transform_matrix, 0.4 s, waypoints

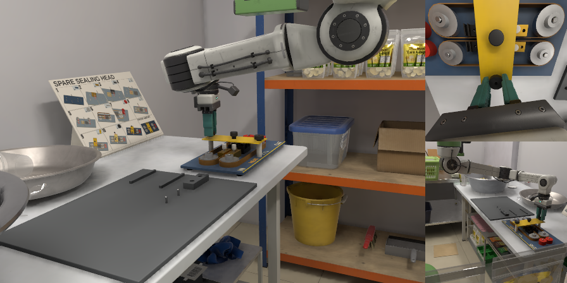R 813 -333 86, 0 0 -100, -20 98 0, 27. Base. Camera 206 779 348, 46 -86 -23, -88 -47 -4
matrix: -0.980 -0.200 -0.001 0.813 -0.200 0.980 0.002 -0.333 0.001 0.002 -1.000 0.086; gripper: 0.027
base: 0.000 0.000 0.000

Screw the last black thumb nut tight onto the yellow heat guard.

matrix: -0.723 0.691 0.001 0.813 0.691 0.723 0.002 -0.333 0.001 0.002 -1.000 0.085; gripper: 0.019
